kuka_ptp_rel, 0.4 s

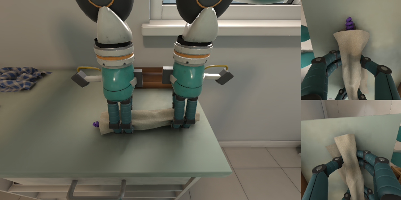R joints 82 41 -87 105 81 -74 -97, 380 -70 822, -5 0 -100, -100 1 5, 19, tips 0 -18 144, 12 17 145, -12 19 146. L joints 110 31 -121 104 -77 44 82, 369 58 822, -6 1 -100, 100 -1 -6, 27, tips 0 23 145, 12 -22 147, -12 -21 147. Torso joints 486. Base. Head 0 42. Camera 192 0 1049, 74 0 -67, 0 -100 0

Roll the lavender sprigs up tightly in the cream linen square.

R: PTP_REL {A1 -1.17, A2 -3.84, A3 2.78, A4 -14.26, A5 15.20, A6 -6.47, A7 -13.96}
R: GRIP(3.2)
R: SET_thumb({thumb_x 0.0, thumb_y 0.9, thumb_z 0.6})
R: SET_index({index_x 0.0, index_y -1.0, index_z 0.2})
L: PTP_REL {A1 -7.58, A2 -0.21, A3 7.19, A4 -14.33, A5 16.72, A6 14.76, A7 -19.82}
L: GRIP(26.9)
